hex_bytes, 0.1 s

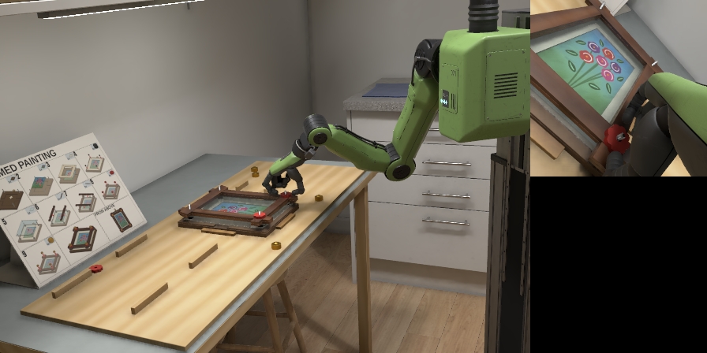R 14 592 1680, 4 99 12, -95 0 31, 24, tips 16 19 107, 17 73 107, 6 44 72, -10 40 63. Base. Camera 648, -2 30 95, 100 7 0

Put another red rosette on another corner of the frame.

805855775806800826B867FF7EE8037FE81D80C800800818800800819800800800
